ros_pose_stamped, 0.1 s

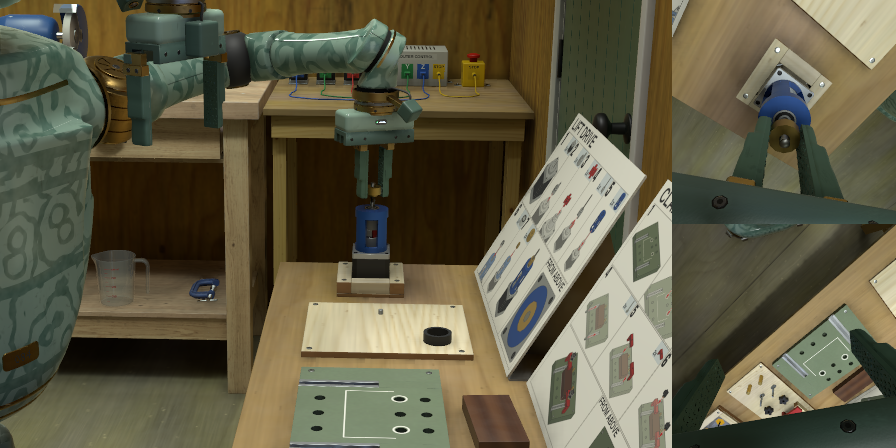R 411 17 338, 0 0 -100, 0 100 0, 110. L 367 522 157, -1 -1 -100, -60 -80 1, 24. Base. Camera 1180 -915 565, -50 82 -27, 85 52 1
right_pose: {position: {x: 0.4109, y: 0.0167, z: 0.3384}, orientation: {x: 0.000, y: -1.000, z: 0.000, w: 0.001}}
right_gripper: {position: 0.1100}
left_pose: {position: {x: 0.3672, y: 0.5219, z: 0.1567}, orientation: {x: 0.949, y: -0.315, z: -0.001, w: 0.007}}
left_gripper: {position: 0.0236}
base: {forward: 0.0000, left: 0.0000, turn_left: 0.000}

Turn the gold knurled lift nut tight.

right_pose: {position: {x: 0.4112, y: 0.0165, z: 0.3382}, orientation: {x: 0.000, y: -1.000, z: 0.000, w: 0.001}}
left_pose: {position: {x: 0.3681, y: 0.5208, z: 0.1571}, orientation: {x: 0.949, y: -0.315, z: -0.001, w: 0.007}}
left_gripper: {position: 0.0336}
